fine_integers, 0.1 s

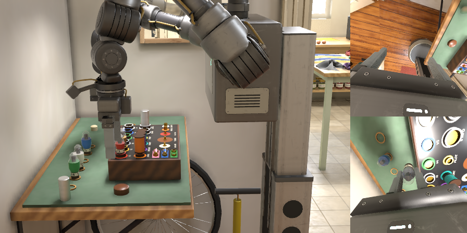R 487 -236 157, 1 0 -100, -100 1 -1, 31. L 388 358 273, 0 0 -100, 0 -100 0, 110. Base. Camera 247 1381 644, 0 -96 -29, -100 1 -2
48663,-23632,15651,-22089,22279,-132,3057,38797,35803,27335,-31409,4,13,11000,0,0,0

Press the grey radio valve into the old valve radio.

44882,-19298,16840,-22111,22292,-41,2071,38782,35815,27330,-31413,5,0,11000,-11,0,-6
